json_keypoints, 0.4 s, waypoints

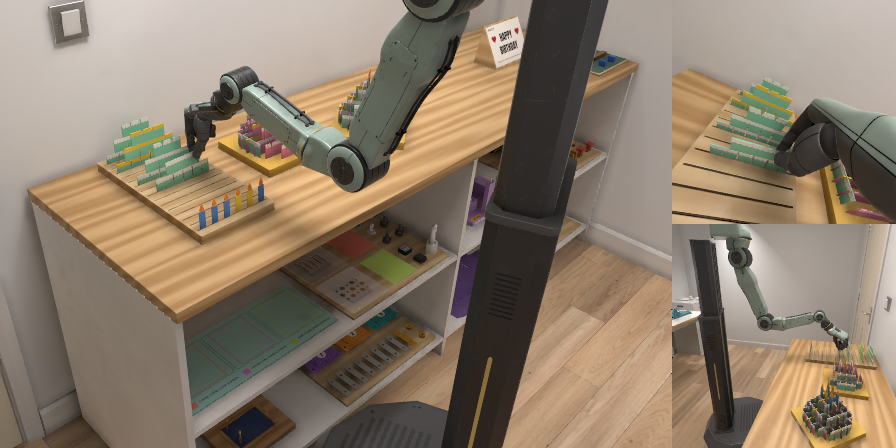R 687 -190 96, 17 8 -98, 82 -56 9, 0, tips 20 48 148, 23 64 150, 8 53 86, -13 48 76. Base. Camera -168 1098 914, 29 -78 -56, -93 -37 4
{"arm": {"points": [666.7, -199.7, 213.7, 678.5, -184.0, 94.9, 694.9, -195.3, 96.7], "thumb": [19.6, 48.0, 148.0], "index": [22.5, 63.5, 149.8], "middle": [7.7, 52.7, 86.4], "ring": [-13.4, 48.3, 76.4]}, "base": [0.0, 0.0, 0.000]}

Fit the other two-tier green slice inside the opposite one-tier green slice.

{"arm": {"points": [666.4, -199.8, 253.6, 677.9, -184.0, 134.8, 694.6, -195.4, 136.6], "thumb": [20.6, 63.0, 143.0], "index": [24.5, 49.5, 144.8], "middle": [7.7, 52.7, 80.4], "ring": [-13.5, 49.5, 71.5]}}
